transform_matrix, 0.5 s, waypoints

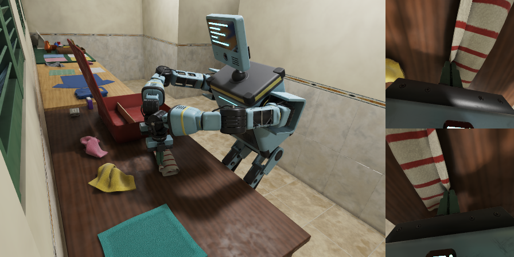R 565 -105 39, -1 0 -100, 98 -18 -1, 2. L 593 52 40, -1 1 -100, -98 20 1, 2. Base. Camera 956 843 654, -50 -74 -45, -85 53 6
right matrix: 0.184 0.983 -0.008 0.565 0.983 -0.184 -0.002 -0.105 -0.003 -0.008 -1.000 0.039; gripper: 0.002
left matrix: -0.198 -0.980 -0.011 0.593 -0.980 0.198 0.014 0.052 -0.011 0.014 -1.000 0.040; gripper: 0.002
base: 0.000 0.000 0.000

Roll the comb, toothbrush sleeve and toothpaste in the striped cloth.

right matrix: 0.187 0.982 -0.005 0.567 0.982 -0.187 -0.003 -0.106 -0.004 -0.005 -1.000 0.033; gripper: 0.003
left matrix: -0.197 -0.980 -0.011 0.596 -0.980 0.197 0.014 0.051 -0.011 0.013 -1.000 0.035; gripper: 0.001
